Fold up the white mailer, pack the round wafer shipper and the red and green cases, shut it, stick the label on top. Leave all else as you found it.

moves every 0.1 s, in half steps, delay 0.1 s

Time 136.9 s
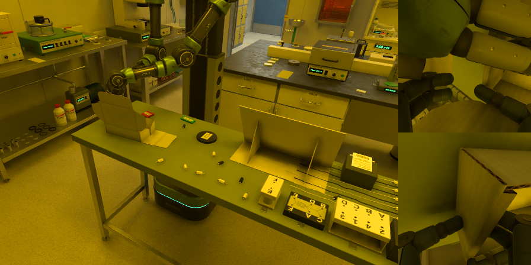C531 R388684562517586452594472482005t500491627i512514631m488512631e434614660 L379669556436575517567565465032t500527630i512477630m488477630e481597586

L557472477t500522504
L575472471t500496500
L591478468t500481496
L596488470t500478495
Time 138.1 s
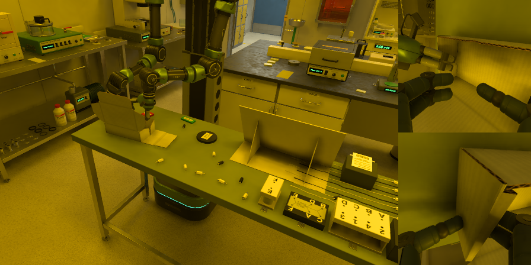C531 R388684562517586452594472482005t500491627i512514630m488511630e434614661 L422665556437575522568566470030t500525630i512477630m488477630e516612597

L564518523506500499500
L531526512
L509526502
L502522501
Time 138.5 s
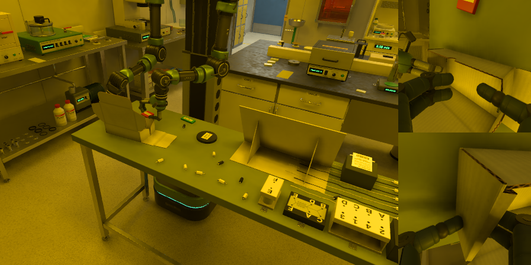C531 R388684562517586452594472482005t500491627i512514630m488511630e434614660 L434668560437574524569567472030t500525630i512477630m488477630e526614603

L500514500
R502502501
hold
hold
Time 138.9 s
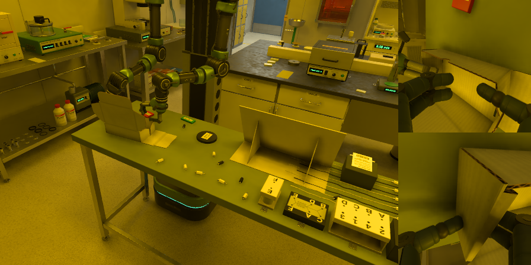C531 R388684562517586452594472482005t500491627i512514630m488511630e434614660 L434671560438574525569567473030t500525630i512477630m488477630e526614603

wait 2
L500502503
L500506503
L502508501
L502510501
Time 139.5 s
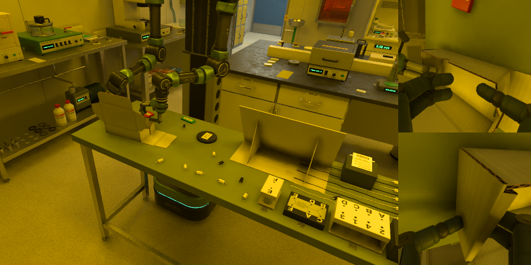C531 R388684562517586452594472482005t500491627i512514630m488511630e434614660 L434671560438574525569567472029t500524629i512477630m488477630e526614603

L502508504
hold
L502506507t500504502
L504506508
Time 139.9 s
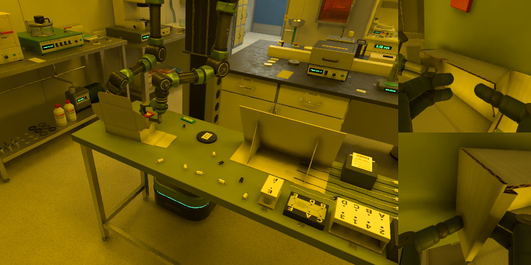C531 R388684562517586452594472482005t500491627i512514630m488511630e434614660 L434672560438575524569567472027t500521628i512477630m488477630e526614603

L504508508t500505502
L505508509
L504508508t500506503
Lt500507503
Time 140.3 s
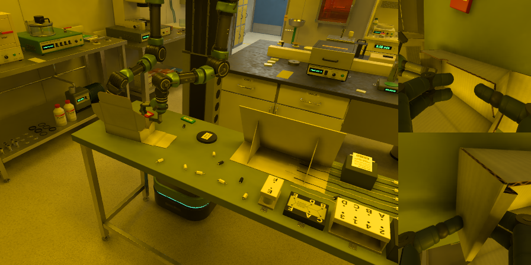C531 R388684562517586452594472482005t500491627i512514630m488511630e434614660 L434672561438575524569567472027t500521628i512477630m488477630e526614603

Lt500508504
hold
Lt500509504
L503508505t500509504
L503500505t500509504
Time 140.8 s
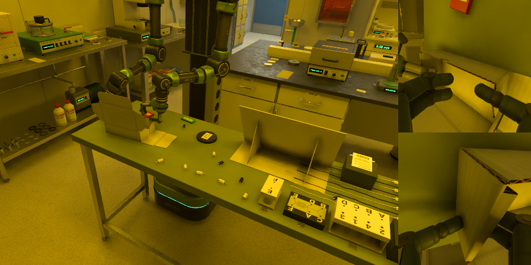C531 R388684562517586452594472482005t500491627i512514630m488511630e434614660 L434672561438575524569566472028t500522628i512477630m488477630e526614603

L502492504t500509504
R500500503 L500480500t500509504
L496470486
L482474452491500505500t500501500
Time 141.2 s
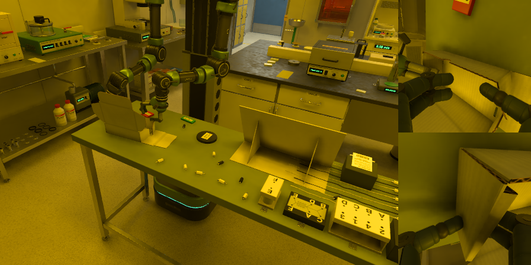C531 R388684562517586452594472482005t500491627i512514630m488511630e434614661 L434669560438575525569567472037t500531633i512477630m488477630e526614603

L468484415480500509500t500495498
L459494392473500511500t500493497
L457500391473500511500
L472512423480500509500
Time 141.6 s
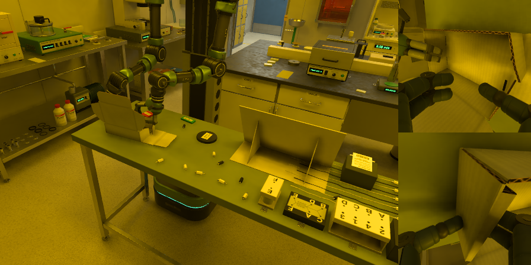C531 R388684562517586452594472482005t500491627i512514630m488511630e434614661 L427667543434573515565566463031t500526630i512477630m488477630e519613597

L486524463
R502500501 L498522490
hold
hold
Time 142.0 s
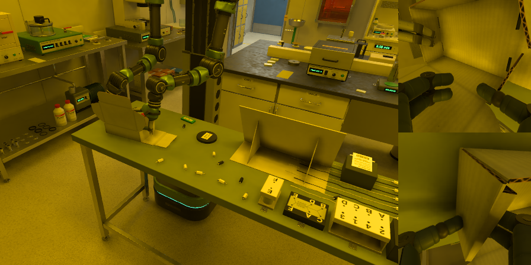C531 R388684562517586452594472482005t500491627i512514630m488511630e434614661 L426670538432572512564566460030t500525630i512477630m488477630e517612595

hold
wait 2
L500502503
L500504503
L502506501
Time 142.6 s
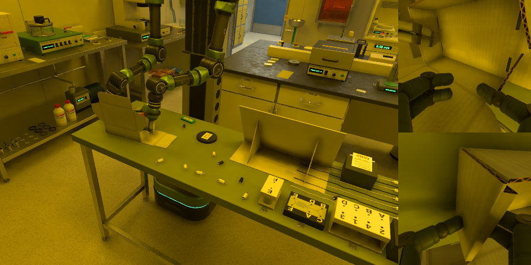C531 R388684562517586452594472482005t500491627i512514630m488511630e434614661 L426671538432572511564566460029t500524629i512477630m488477630e517612595

L502506501
hold
L502504504
L502504507
L504504508t500503501
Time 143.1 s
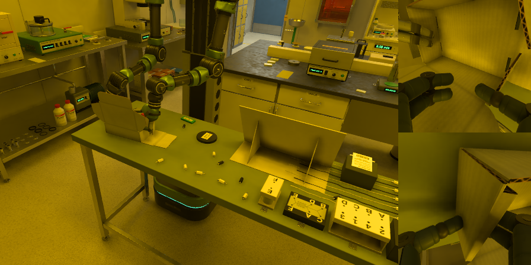C531 R388684562517586452594472482005t500491627i512514630m488511630e434614661 L426671538432573511564566460028t500522629i512477630m488477630e517612595

L504504508
L504504508t500504502
L504504508
L505504509
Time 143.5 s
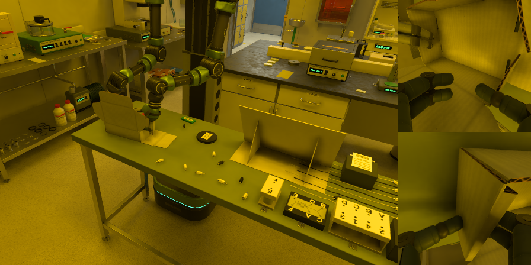C531 R388684562517586452594472482005t500491627i512514630m488511630e434614661 L426671539432573511564566460029t500523629i512477630m488477630e518612596

L504504508
hold
Lt500503501
hold
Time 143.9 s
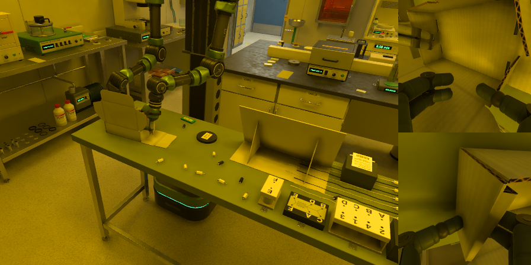C531 R388684562517586452594472482004t500491627i512513630m488511630e434614661 L426671540432573511564566460030t500524629i512477630m488477630e518612596

hold
Rt500507496i500494497m500487492 Lt500503501
Rt500511492i500491495m500484490
L501506498
Rt500511493i500490495m500484490 L499506494
Rt500508496i500493497m500486492 L501496498
Rt500507496i500494497m500487492 L505482507t500504502
L505470509
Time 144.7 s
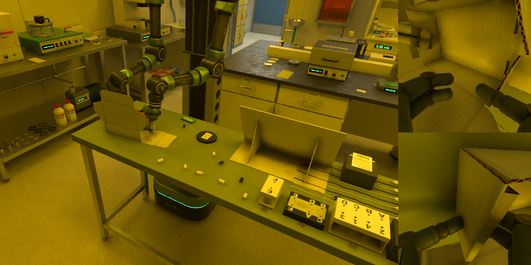C531 R388684562516586452594472482004t500491627i512513630m488511630e434614661 L426671539432573511564565460031t500525630i512477630m488477630e518612596

Rt500509495i500493496m500486491 L497464510499500502500t500501501
R502500501t500510494i500492496m500485491 L466468519497498500500t500498499
Rt500509494 L433474528497496500500
Rt500507496i500494497m500487492 L410478538497496500500
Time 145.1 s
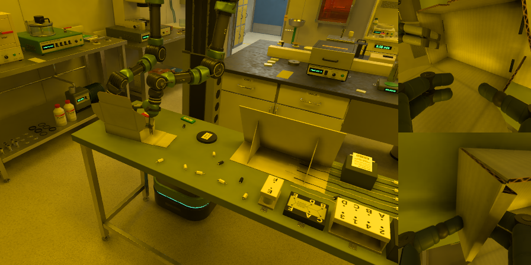C531 R388684562516586452594472482004t500491627i512513630m488511630e434614661 L423665542432573510564565460032t500526630i512477630m488477630e517612596

L402478541496496502500
L399480542496496502500t500499500
Rt500509495m500486491 L400482540
Rt500510494i500492496m500485491 L400490537502500501500
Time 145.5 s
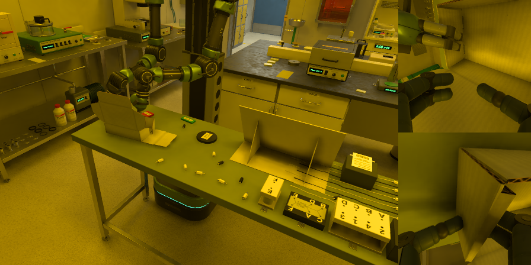C531 R388684562517586452594472482004t500491627i512513630m488511630e434614661 L408662548432573507565565460030t500525630i512477630m488477630e509610594

Rt500512493i500491495m500484490 L401498533504502501500
L403510527508506499500
L411520523511508496500
L432530520
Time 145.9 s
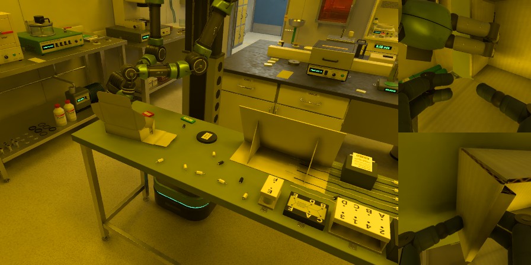C531 R388684562516586452594472482004t500491627i512513630m488511630e434614661 L387663554432573510564566461030t500524630i512477630m488477630e491603590

L456532516
L478530511
L493526505
L503522503
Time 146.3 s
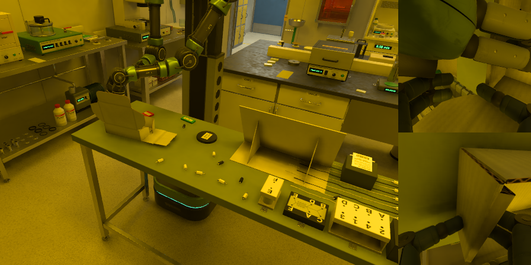C531 R388684562517586452594472482004t500491627i512513630m488511630e434614661 L379668557433573513565566461030t500524630i512477630m488477630e484599588

L509522502
L513526503
L517530504t500504502
L519534505t500507504
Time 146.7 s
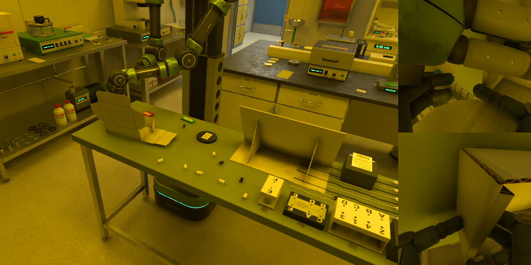C531 R388684562516586452594472482004t500491627i512513630m488510630e434614661 L379670556433573513564566461024t500519626i512477630m488477630e484599588

L519536508t500511506
Rt500510494i500492496m500485490 L517534511t500514508
Rt500508496i500494497m500487492 L514530511504500498500t500518509
Rt500509494i500493496m500485490 Lt500521510
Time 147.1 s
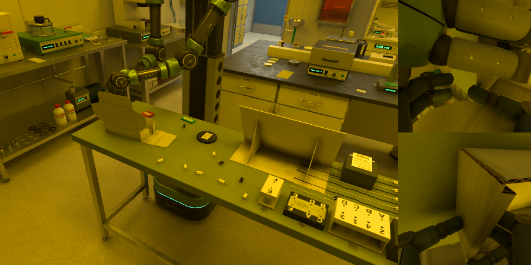C531 R388684562516586452594472482004t500491627i512513630m488511630e434614660 L381672556433573512564566461018t500513623i512477630m488477630e484599588

Rt500511493i500492495m500484489 Lt500524511
Ri500491495 Lt500527512
Lt500529512
Lt500532512
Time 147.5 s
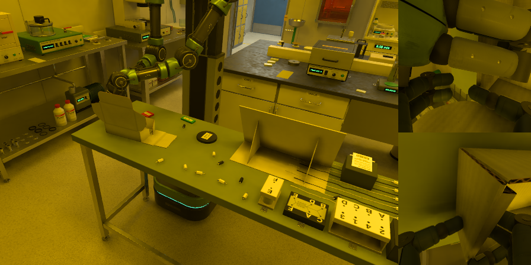C531 R388684562516586452594472482004t500491626i512513630m488511631e434614660 L381672556433573513564566461019t500514624i512477630m488477630e484599588

Lt500533511
Lt500533511
Lt500534510
L515536510t500534510
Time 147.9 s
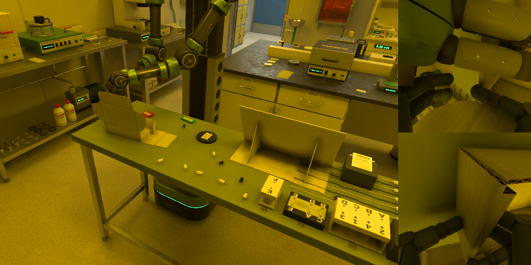C531 R388684562516586452594472482004t500491626i512513630m488511631e434614660 L380671556433573513564566461022t500517625i512477630m488477630e484599588

L515540510
L518544510t500534509
L518546510t500535509
hold
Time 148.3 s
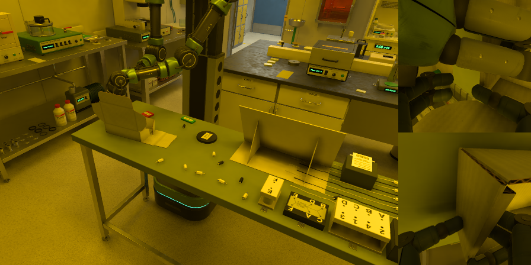C531 R388684562516586452594472482004t500491626i512513630m488511631e434614660 L380671556433573513564566461023t500518625i512477630m488477630e483599588

hold
hold
R500502500t500509495i500492495m500485489
Rt500508496i500493496m500486490
Rt500507497i500494496
